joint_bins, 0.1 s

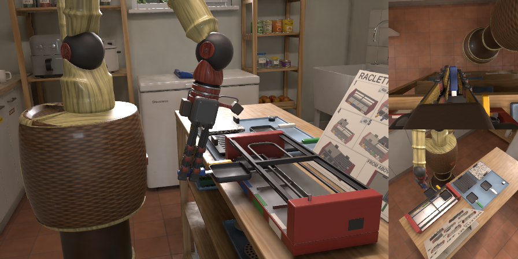R joints 54 10 43 91 -17 45 140, 262 -422 80, -26 0 -97, 3 100 0, 19. Torso joints 251. Camera 112 -1204 408, 20 94 -28, 97 -22 -4

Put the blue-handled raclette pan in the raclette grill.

123 134 126 122 130 131 131 0 128
